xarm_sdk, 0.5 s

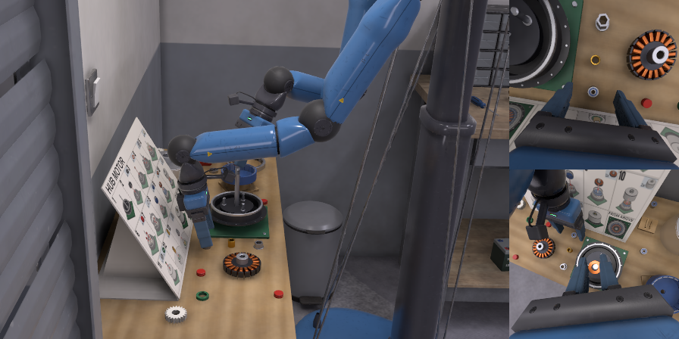R 431 100 181, 44 26 -86, 50 -86 0, 23. L 501 230 40, -24 0 -97, -1 100 0, 76. Base. Camera 434 1633 838, -3 -91 -41, -100 2 3
right.set_servo_cartesian([431.5, 100.3, 181.3, 179.9, -30.7, 30.4])
right.set_gripper_position(210)
left.set_servo_cartesian([501.4, 229.8, 40.2, -179.8, -13.9, -179.7])
left.set_gripper_position(684)
base.move(0.0, 0.0, 0.0)

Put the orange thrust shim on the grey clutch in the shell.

right.set_servo_cartesian([431.9, 100.6, 170.1, 179.9, -30.7, 30.4])
right.set_gripper_position(174)
left.set_servo_cartesian([501.3, 229.7, 40.4, -179.8, -13.9, -179.7])
